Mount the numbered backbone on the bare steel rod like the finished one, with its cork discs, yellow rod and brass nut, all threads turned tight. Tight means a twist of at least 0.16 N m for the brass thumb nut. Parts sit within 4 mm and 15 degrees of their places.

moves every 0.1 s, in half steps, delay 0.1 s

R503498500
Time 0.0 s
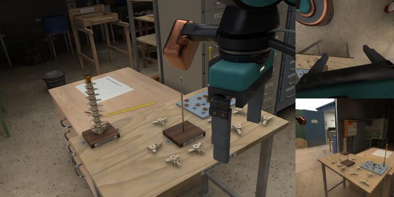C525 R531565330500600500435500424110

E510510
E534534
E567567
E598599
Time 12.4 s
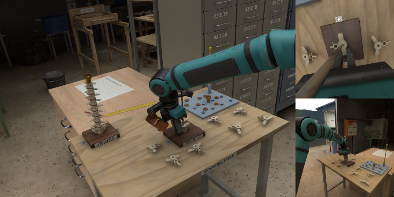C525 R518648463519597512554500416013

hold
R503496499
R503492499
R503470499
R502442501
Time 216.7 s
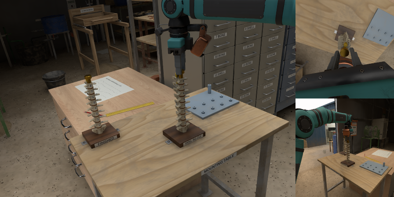C525 R523586467500600500538500593033

R501496498500368500500
R502496498500364500500
R502498498502364500500
R503498499502364501500
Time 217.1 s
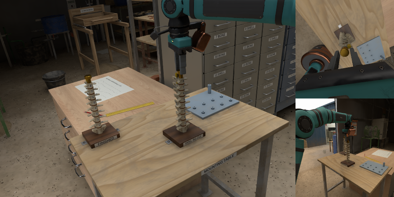C525 R523586467500600499465500594033

R501498498502364501500
R501496499500364500500
R502498499500364500500
R502498499500364500500
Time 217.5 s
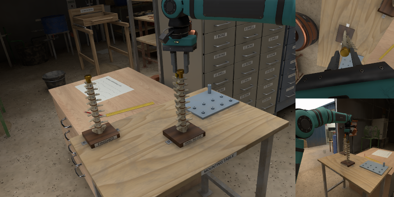C525 R523586467500600500408500538033

R502498498500364500500
R502496498500364502500
R502496498500364502500
R503496499500364500500
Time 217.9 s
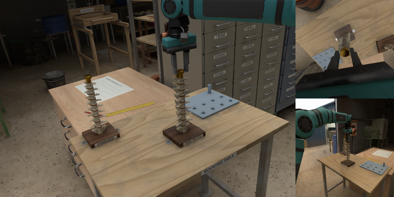C525 R523586467500600500409500459033

R501498498502364501500
R501498499501364501500
R502498499500364500500
R502496499500364500500
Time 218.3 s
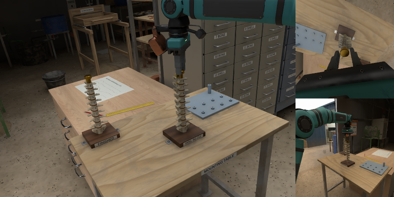C525 R523586467500600500467500406033

R502498500500364500500
R502498498500364500500
R502498499500364500500
R501496498500364500500
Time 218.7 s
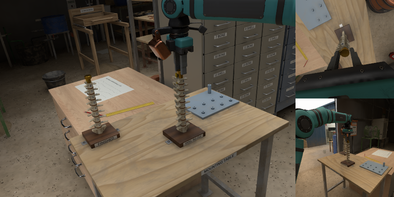C525 R523586467500600500546500411033

R501496498500364500500
R502496499500364500500
R502498499500364500500
R502498499500364500500
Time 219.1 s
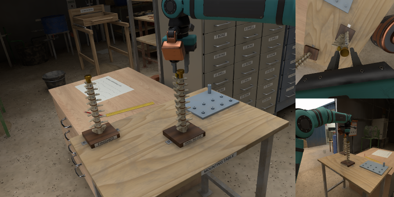C525 R523586467500600500596500473033

R502498500500364500500
R502498498500386500500
R501498498500428500500
R501498498501468498467
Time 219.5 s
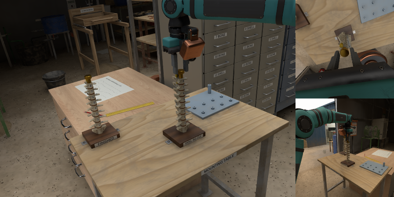C525 R523586467500600500587501549033

hold
hold
hold
R503496500500520500500
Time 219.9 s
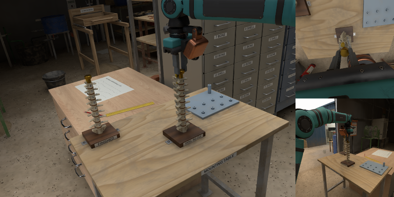C525 R523586467500600500579500561025

R503496500500564500500
R503498500500604500500
R503498499500626500500
R503498499500634500500
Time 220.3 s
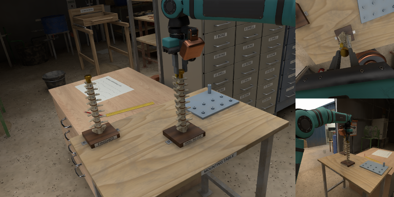C525 R523586467500600500594500535025

R502498498500636500500
R502498500500636500500
R502498500500636500500
R502498499500636500500
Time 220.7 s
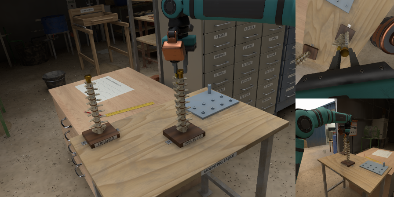C525 R523586467500600500590500457025

R502498499500636500500
R503498500500636500500
R503498499500636500500
R503498499500636500500
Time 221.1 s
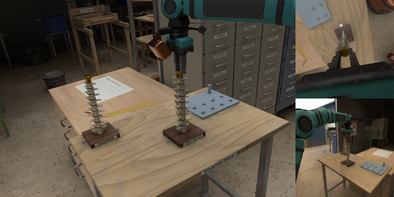C525 R523587467500600500530500405025

R502498498500636500500
R502498500500636500500
R502498499500636500500
R502498499500636500500
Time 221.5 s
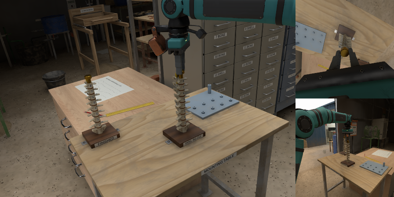C525 R523587467500600500451500413025

R502498499500636500500
R503498500500636500500
R503498499500636500500
R502498499500636500500
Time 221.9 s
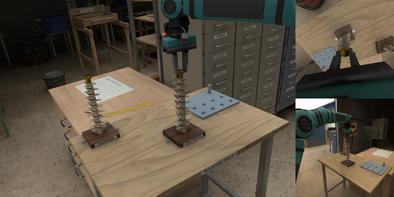C525 R523587467500600500401500485025

R502498498500636500500
R502498500500636500500
R502498499500636500500
R502498499500636500500
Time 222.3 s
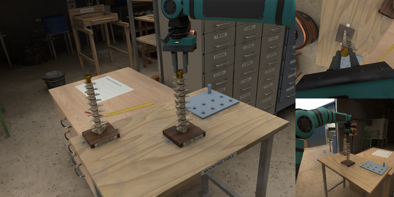C525 R523587467500600500416500554025

R501498499500636500500
R503498499500636500500
R503498499500636500500
R502498498500634500500
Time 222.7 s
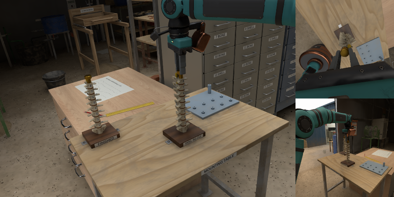C525 R523587467500600500481500598025

R502498500500600500500
R502498500500556500500
hold
hold
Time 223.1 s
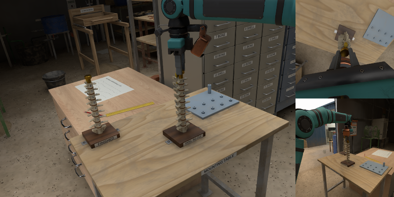C525 R523587467500600500544500590025

hold
hold
R502496499500500500510
R502496499500500500508
hold
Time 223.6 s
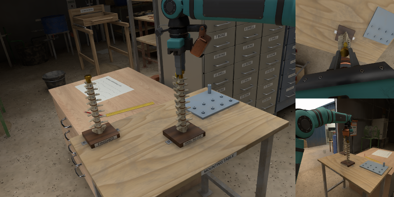C525 R523587467500600500545500590034

hold
R502498499501482502500
R502498499501440502500
R502498499500398500500
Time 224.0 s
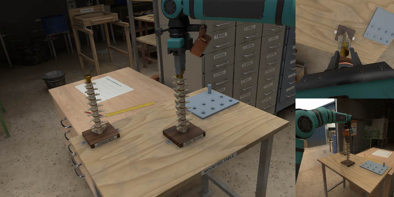C525 R523587467500600500543500591033

R501498497500372500500
R502498498500362500500
R502498498502360500500
R502496499502360500500
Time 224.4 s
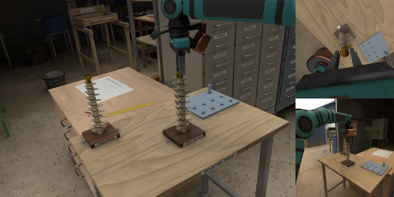C525 R523587467500600499467501594033

R501496498502362501500
R501496498500362500500
R502498499500360500500
R502498499500360500500
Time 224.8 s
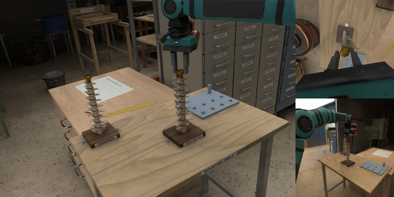C525 R523587467500600500412500548033

R502498499501360502500
R502498500500362502500
R502498498500362500500
R503498499500378500500
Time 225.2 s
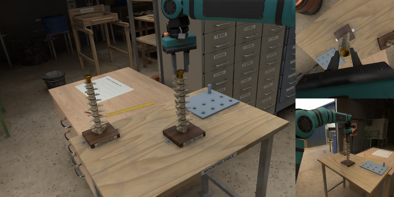C525 R523587467500600500406500467033

R501496498500420500500
R501496499501462501493
hold
R502498499500498500493
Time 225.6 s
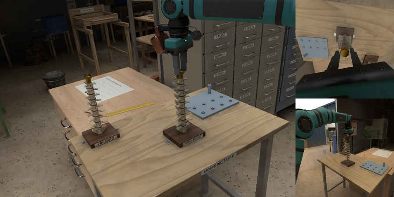C525 R523587467500600500437500422026

hold
R502498499500518500500
R502498499500558500500
R502498499500598500493
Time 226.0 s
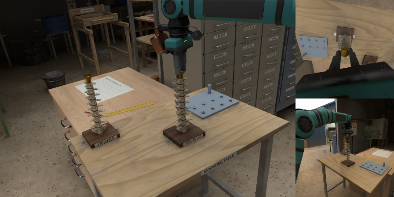C525 R523587467500600500436500423025

R501498499500624500504
R503498500500632500500
R503498499500632500500
R502498498500632500500
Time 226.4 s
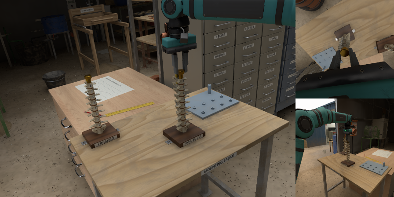C525 R523587467500600500403500478025

R502498498500634500500
R502498498500634500500
R502498499500634500500
R502498499500634500500
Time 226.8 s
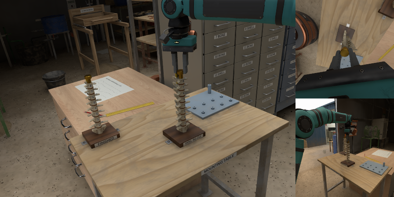C525 R523587467500600500416500554025

R501498499500634500500
R501498498500634500500
R501498498500604500500
R502498498500560500504
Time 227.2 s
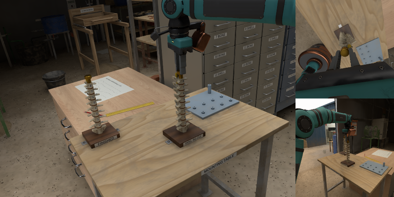C525 R523587467500600500479500598026

hold
hold
hold
R502500500500502500504
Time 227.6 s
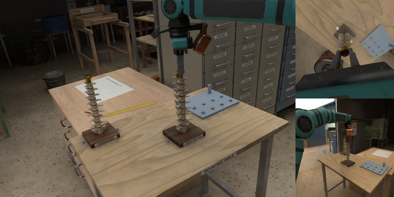C525 R523586467500600500505500600025

hold
hold
R502500500500500500519
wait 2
R502496498
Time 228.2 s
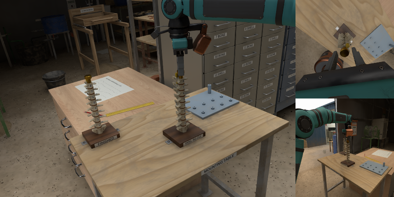C525 R523587467500600500505500600044

hold
R502476498
R502448498
R502418498
R502400498
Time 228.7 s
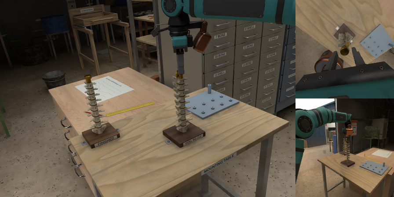C525 R523584467500600500505500600044

R502406500
R502424500
R502452500
R502476498
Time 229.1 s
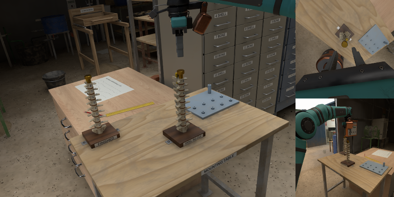C525 R523568467500600500505500600044

hold
hold
R502510498500488500500
R502524498500472500500
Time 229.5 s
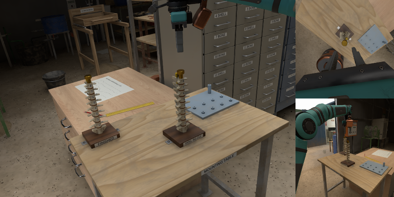C525 R523566467500600500505500600044

R502544498500452500500
R500558500500436500500
R502566498500428500500
R502564498500430500500
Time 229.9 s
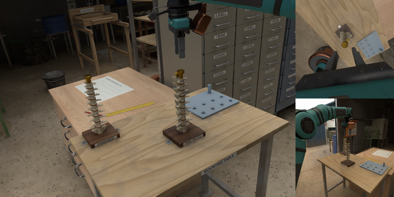C525 R523572467500600500481500598044

R503554499500444500500
R501542498500458500500
R501534498500476500500
R501528498
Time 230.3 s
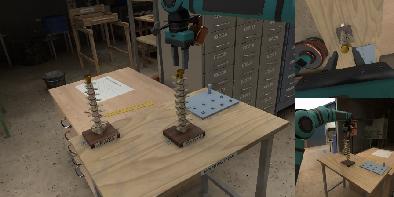C525 R523582467500600500448500585044

R503518499
R503508499502500501493
hold
R501498498500500500493
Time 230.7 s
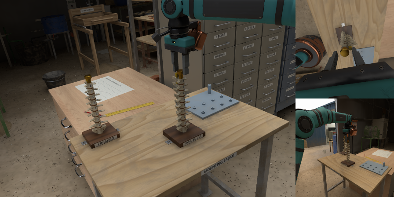C525 R523587467500600500444500583038

R501498498500500500500
R501498498500500500493
hold
R501496498500500500493
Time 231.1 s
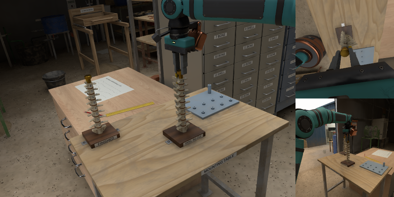C525 R523587467500600500444500583026

hold
R501496498500506500493
R501496498500536500504
R501496498500572500500
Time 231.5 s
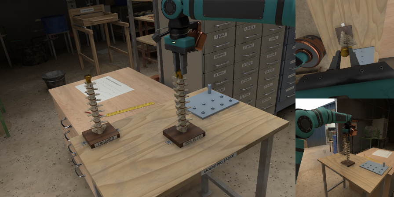C525 R523587467500600500445500584026

R503496499500598500500
R503496499500602500500
R502498499500574500500
hold
